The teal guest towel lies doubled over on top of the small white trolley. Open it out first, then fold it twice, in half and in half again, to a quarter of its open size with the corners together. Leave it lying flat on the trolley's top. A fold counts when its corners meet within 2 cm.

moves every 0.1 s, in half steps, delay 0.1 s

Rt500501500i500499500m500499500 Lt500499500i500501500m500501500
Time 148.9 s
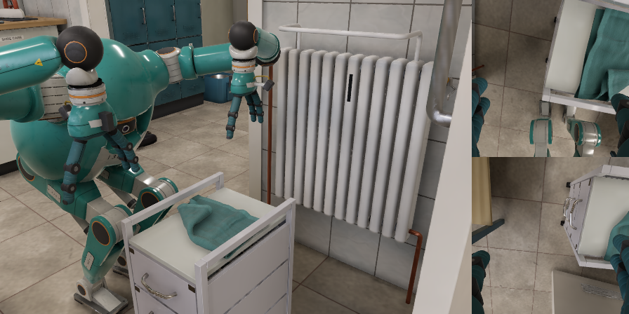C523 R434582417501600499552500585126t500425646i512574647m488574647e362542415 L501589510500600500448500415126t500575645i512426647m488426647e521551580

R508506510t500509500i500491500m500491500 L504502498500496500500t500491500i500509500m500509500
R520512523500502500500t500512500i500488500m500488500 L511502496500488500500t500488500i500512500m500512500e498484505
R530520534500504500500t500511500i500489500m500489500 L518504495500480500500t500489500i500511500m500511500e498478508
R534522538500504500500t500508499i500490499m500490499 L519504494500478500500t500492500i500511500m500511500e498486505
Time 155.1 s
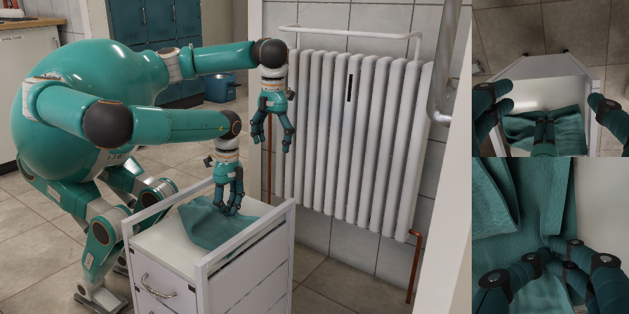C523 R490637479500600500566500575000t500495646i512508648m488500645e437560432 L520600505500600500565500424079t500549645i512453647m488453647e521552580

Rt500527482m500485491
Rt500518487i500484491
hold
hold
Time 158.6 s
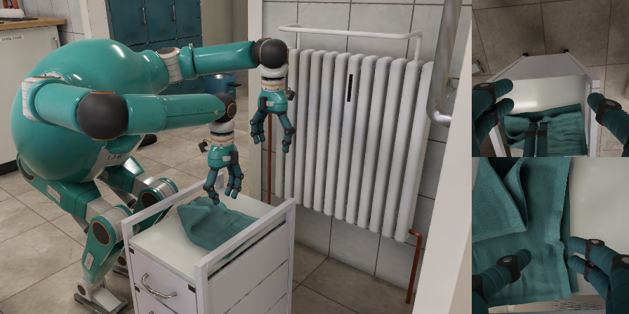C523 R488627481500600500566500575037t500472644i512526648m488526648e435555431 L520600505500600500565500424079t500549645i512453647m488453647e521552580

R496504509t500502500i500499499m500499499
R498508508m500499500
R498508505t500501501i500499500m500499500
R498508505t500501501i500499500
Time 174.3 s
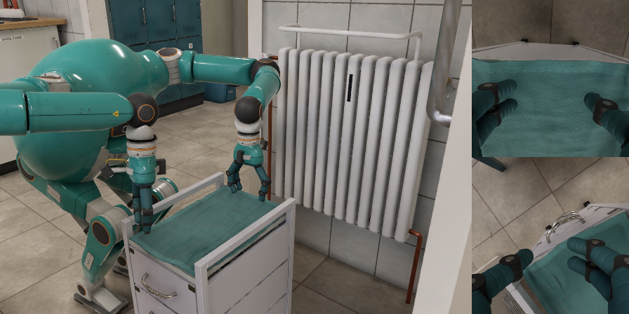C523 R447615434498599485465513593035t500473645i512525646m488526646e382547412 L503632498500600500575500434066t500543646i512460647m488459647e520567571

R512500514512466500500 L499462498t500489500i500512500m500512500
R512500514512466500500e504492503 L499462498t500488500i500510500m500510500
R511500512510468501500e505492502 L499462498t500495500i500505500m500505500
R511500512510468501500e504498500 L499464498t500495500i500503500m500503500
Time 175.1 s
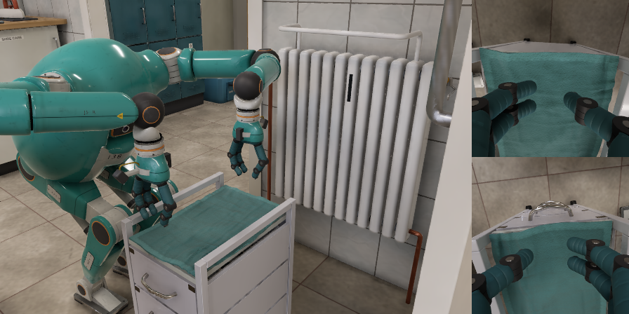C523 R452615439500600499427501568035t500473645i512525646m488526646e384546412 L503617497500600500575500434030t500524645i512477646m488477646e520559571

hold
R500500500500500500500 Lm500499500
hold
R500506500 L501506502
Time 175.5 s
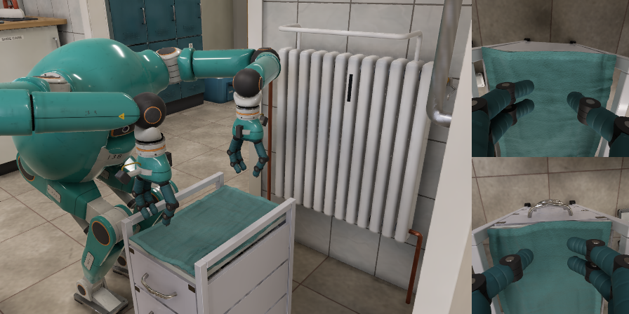C523 R453615439500600500424500566035t500473645i512525646m488526646e385547412 L503616497500600500575500434035t500527645i512475647m488475647e520558571

R509534504 L505534504
R517566507 L508562507
R520582507 L511576508
R517580507 L510576506
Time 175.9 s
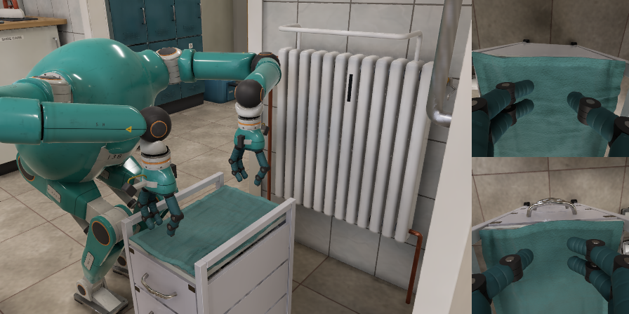C523 R455625440500600500425500566035t500473645i512525646m488526646e388549412 L504625498500600500575500434035t500527645i512475647m488475647e521562572

R511564503 L506562503
R504546503e511512499 L501544502
R500530500e507504501 L500530500e498508496
R500522500 L500524500
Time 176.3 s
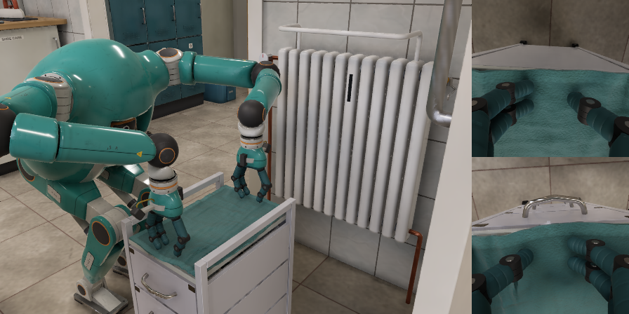C523 R457638441500600500424500566035t500473645i512525646m488526646e394555412 L505637499500600500575500434035t500527645i512475647m488475647e521569572

R500512500 L499512498
hold
Rt500502500i500499500m500499500 L500508500
Rt500506499i500496499m500496500
Rt500511497i500491498m500492498 Lt500496500i500503500m500503500
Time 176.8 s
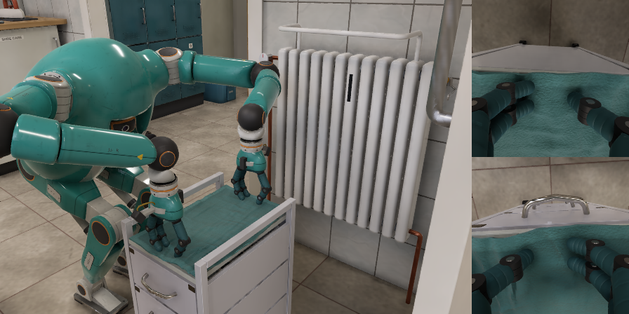C523 R457639441500600500424500565035t500474645i512525646m488526646e394555412 L505639499500600500575500434034t500527645i512475646m488475646e520570572

R499504498t500520493i500484496m500485496 L500506500i500504500m500504500
R499500498t500526488i500479493m500479493 L501504502t500496500
Rt500521490i500481493m500481494 L501504502t500496500i500504500m500504500
Rt500515494i500485495m500485496 Lt500496501i500504501m500504501
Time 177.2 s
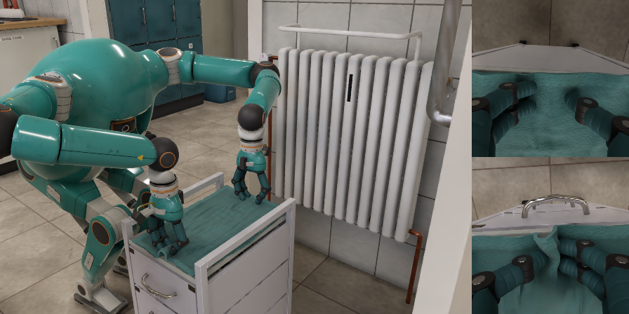C523 R457639441500600500424500565002t500493639i512511642m488512642e394555412 L505639499500600500575500434028t500523645i512478646m488478646e520570572

Rt500515493i500486495 Lt500496501
Ri500485495m500486495 Lt500496500i500504500m500504500
R500500500t500517491i500484493m500485493 Lt500494500i500505500m500505500
Rt500518491i500483493m500485493 Lt500494500i500505500m500505500
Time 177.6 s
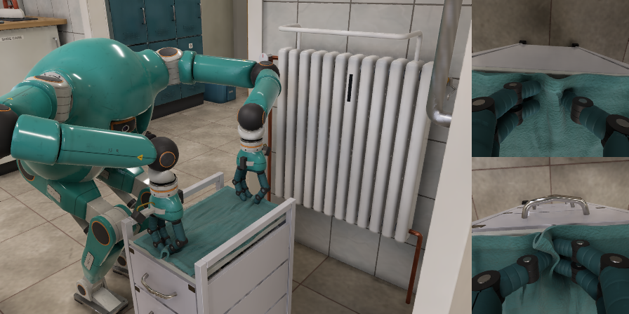C523 R457639441500600500424500566000t500493640i512509643m488509643e394555412 L505638499500600500575500434019t500519646i512482647m488482647e520569572

Rt500518490m500485493 Lt500495500i500504500m500505500
Rt500518490m500484493 Lt500495500i500505500m500505500
Rt500519489i500482491m500483492 Lt500495500i500505500m500505500
Ri500482492 Lt500494500i500505500m500505500
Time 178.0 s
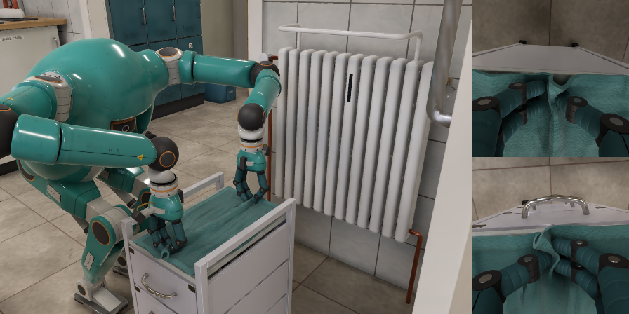C523 R457639441500600500424500566000t500494641i512509644m488509644e394555412 L505638499500600499575500434009t500513646i512487647m488487647e520569572

Lt500496500i500505500m500506500
Lt500500499i500506500m500506500
Li500506499m500506499
Rt500520489i500482491m500483492 Li500506499m500507499
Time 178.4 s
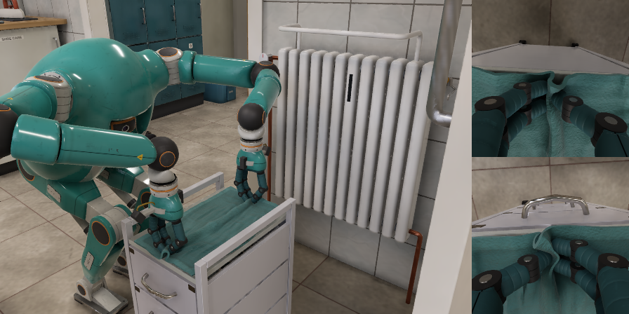C523 R457639441500600500424500566000t500493641i512509644m488509644e394555412 L505638499500600499575500434002t500510646i512491647m488491647e520569572

Li500506500m500506500
Lm500506500
Rt500520488i500481491 L501506502t500496498i500503498m500504498
Rm500482491 Lt500483492i500512493m500513493
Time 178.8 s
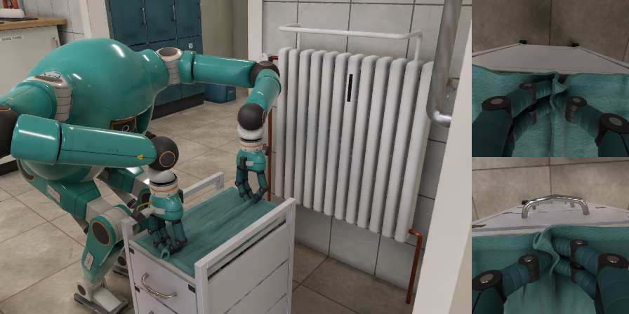C523 R457639441500600500424500566000t500494642i512509645m488509644e394555412 L505638499500600499575500434000t500513646i512496647m488496648e520569572

Lt500473485i500520488m500520488
Re494518497 Lt500469482i500523487m500524486
Re491532496
R500502500e488534495
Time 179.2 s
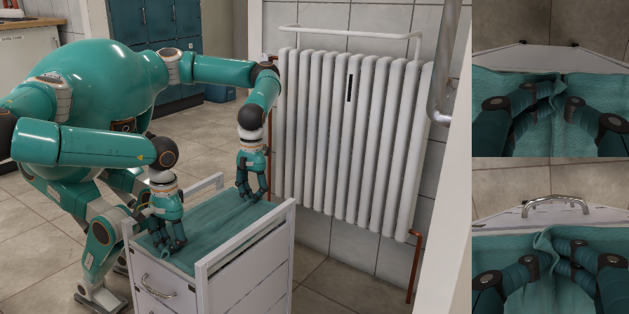C523 R457639441500600500424500566000t500494642i512509645m488509644e394557411 L505639499500600499575500434000t500511645i512496646m488497646e520570572

Re492532498
Re492534498
R500502500e490534499
R500502500502500499500e491536500
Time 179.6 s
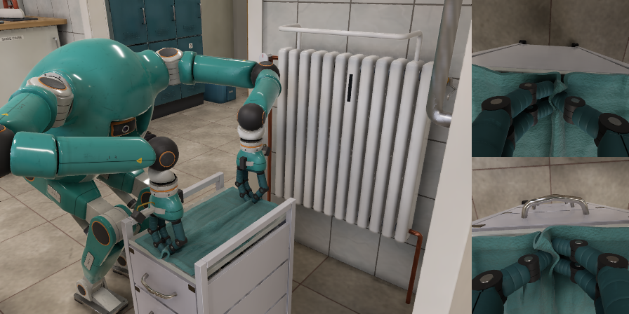C523 R457639441500600499424500565000t500494642i512509645m488509644e392564411 L505639499500600499575500434000t500511645i512496646m488497646e521570572

Re491536500
R501502502e494538501
R500488500e496528502 L503492501
R503456496 L507458496
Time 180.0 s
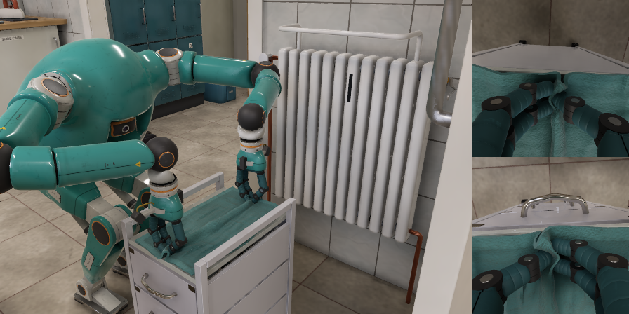C523 R457638441500600500424500566000t500494642i512509645m488509644e390572411 L505638499500600499575500434000t500511645i512496646m488497646e520570572

R508426493 L510426490
R510410490 L515408485
R517412481 L522410479
R536418466 L540418465499500498500
